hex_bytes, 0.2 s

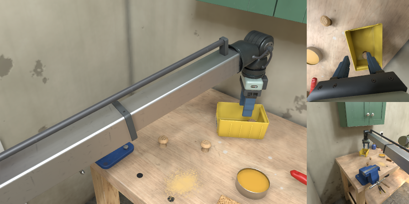R 301 526 737, 3 100 0, 12 0 99, 51. Camera 1521, 0 56 83, 100 0 0

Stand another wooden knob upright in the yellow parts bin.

9C06AA8237FF8107FF668
